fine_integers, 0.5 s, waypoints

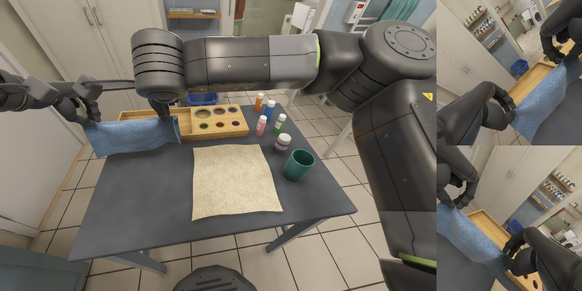R 531 70 180, 17 3 -98, 96 20 17, 3, tips 16 40 123, 24 58 125, 6 57 124, -10 43 56, -22 42 51. L 532 250 180, 17 -3 -98, -96 21 -17, 0, tips 16 -41 123, 23 -55 125, 5 -55 124, -10 -43 56, -22 -42 51. Base. Head -9 37. Camera 171 -12 446, 66 -12 -74, -15 -99 3
53102,7045,17961,19084,23453,2041,275,1626,3967,12293,2434,5809,12503,551,5676,12437,-997,4323,5600,-2180,4166,5082,53202,25037,17974,-18993,23518,-2051,0,1608,-4110,12251,2280,-5520,12488,548,-5539,12420,-1007,-4307,5599,-2175,-4165,5107,0,0,0,-1559,6538

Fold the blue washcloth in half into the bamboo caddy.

64784,6361,18740,18451,22885,3307,0,1727,5266,11793,2269,5005,12219,530,5028,12128,-1012,4314,5568,-2133,4124,5145,64844,24313,18893,-18514,22739,-3365,0,1720,-5199,11836,2163,-4859,12246,548,-4939,12120,-1000,-4268,5591,-2110,-4081,5182,-2,-1,-2,-1552,6533
